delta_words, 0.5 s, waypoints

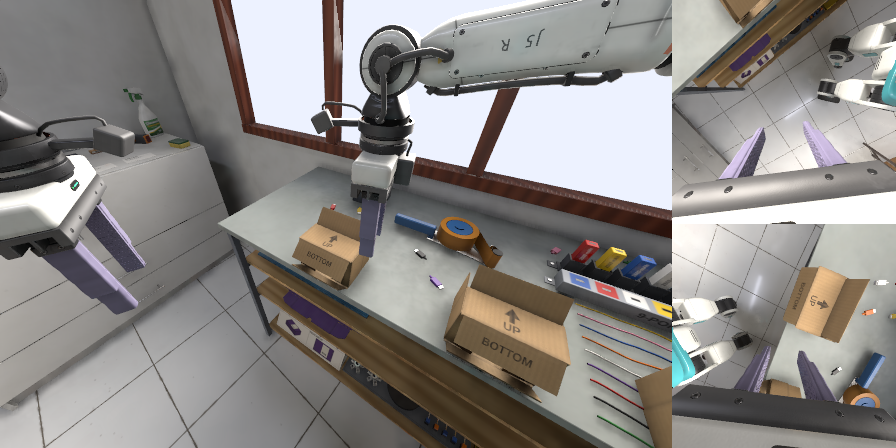R 64 270 305, 0 100 0, 36 0 93, 50. L -304 267 207, 0 100 1, 46 0 -89, 70. Base. Head -7 38. Camera 478, 0 61 79, 100 0 0

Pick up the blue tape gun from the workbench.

R right 2 tipaway 0 L right 1 away 2 B500500395
